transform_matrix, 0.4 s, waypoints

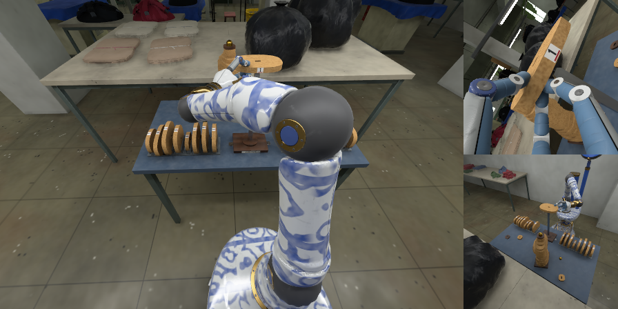R 605 21 386, 71 -71 5, 3 -4 -100, 9, tips 0 -22 147, 4 6 145, -7 6 143. Base. Head -7 49. Camera 18 142 644, 66 -8 -75, -12 -99 0
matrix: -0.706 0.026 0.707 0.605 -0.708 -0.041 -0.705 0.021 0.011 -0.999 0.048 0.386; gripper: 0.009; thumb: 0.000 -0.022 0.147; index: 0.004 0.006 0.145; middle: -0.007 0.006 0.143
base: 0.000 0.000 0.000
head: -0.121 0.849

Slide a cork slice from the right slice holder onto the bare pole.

matrix: -0.731 0.021 0.682 0.605 -0.682 -0.063 -0.729 0.020 0.027 -0.998 0.060 0.375; gripper: 0.000; thumb: -0.001 0.000 0.136; index: -0.010 -0.014 0.131; middle: 0.010 -0.006 0.131
base: 0.000 0.000 0.001
head: -0.119 0.850
